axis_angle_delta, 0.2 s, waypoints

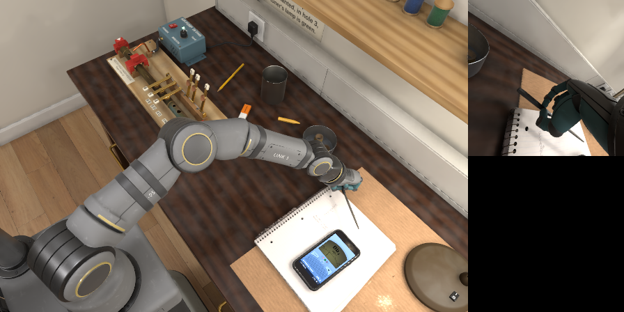R 668 -105 28, 3 -2 -100, 84 -54 3, 0, tips 14 30 90, 18 45 92, 6 37 57. Base. Camera 157 -303 884, 33 45 -83, 80 -60 0

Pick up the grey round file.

position: -1.2 2.9 0.9; rotation: 0.40 -0.92 0.00 4.0; thumb: 0.2 1.1 -0.5; index: 0.0 -1.1 -0.6; middle: 0.0 0.1 -0.1
